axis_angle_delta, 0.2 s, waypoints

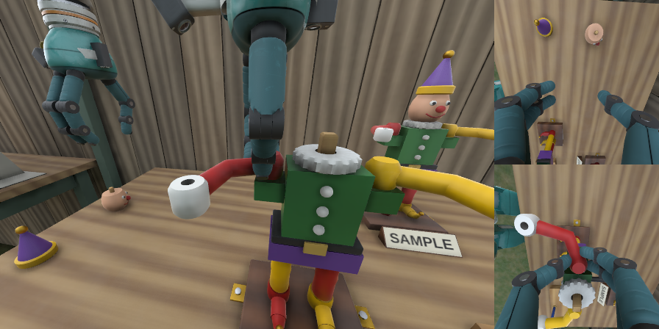R 336 90 1005, 2 0 -100, 93 36 2, 14, tips 0 -15 144, 12 12 146, -12 20 146. L 360 402 1002, 0 0 -100, 97 26 0, 60, tips 0 39 146, 12 -38 147, -12 -38 147. Base. Head 25 22. Camera 192 39 1059, 84 39 -38, 42 -91 0

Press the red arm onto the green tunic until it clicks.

right position: 0.0 -0.1 -1.0; rotation: -0.47 0.59 0.66 0.3; gripper: 0.0; thumb: 0.0 2.1 -1.0; index: 0.0 -1.5 -0.7; middle: 0.0 -2.0 -0.8
left position: 0.0 0.0 0.0; gripper: 6.1; thumb: 0.0 0.0 0.0; index: 0.0 0.0 0.0; middle: 0.0 0.0 0.0
base: 0.0 0.0 0.0
head: -0.1 0.0
